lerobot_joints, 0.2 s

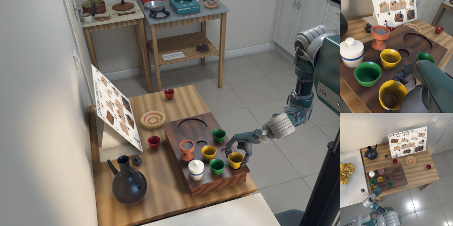R joints -10 8 -38 132 -42 -104 98, 363 -79 972, 36 17 -92, 38 -92 -2, 47, tips 15 14 125, 24 76 125, 6 75 125, -10 42 56, -22 42 51. Torso joints 848. Base. Camera 775 615 1836, -19 -76 -63, -96 28 -6
{"j1.pos": -10.5, "j2.pos": 8.2, "j3.pos": -38.4, "j4.pos": 131.7, "j5.pos": -42.5, "j6.pos": -103.7, "j7.pos": 98.5, "grip.pos": 49, "thumb_x.pos": 14.9, "thumb_y.pos": 13.5, "thumb_z.pos": 124.7, "index_x.pos": 24.2, "index_y.pos": 76.3, "index_z.pos": 125.4, "middle_x.pos": 5.9, "middle_y.pos": 75.1, "middle_z.pos": 125.3, "ring_x.pos": -9.9, "ring_y.pos": 42.4, "ring_z.pos": 55.9, "little_x.pos": -21.8, "little_y.pos": 42.1, "little_z.pos": 50.6, "t1.pos": 847.9, "forward.pos": 0.0, "left.pos": 0.0, "turn_left.pos": 0.0}

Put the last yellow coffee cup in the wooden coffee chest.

{"j1.pos": -10.8, "j2.pos": 8.5, "j3.pos": -38.3, "j4.pos": 131.2, "j5.pos": -42.4, "j6.pos": -103.0, "j7.pos": 99.1, "grip.pos": 34, "thumb_x.pos": 15.9, "thumb_y.pos": 26.0, "thumb_z.pos": 123.5, "index_x.pos": 23.5, "index_y.pos": 69.7, "index_z.pos": 124.4, "middle_x.pos": 5.8, "middle_y.pos": 69.9, "middle_z.pos": 124.1, "ring_x.pos": -10.2, "ring_y.pos": 41.8, "ring_z.pos": 56.1, "little_x.pos": -21.2, "little_y.pos": 41.3, "little_z.pos": 50.9, "t1.pos": 847.9, "forward.pos": 0.0, "left.pos": -0.1, "turn_left.pos": 0.0}
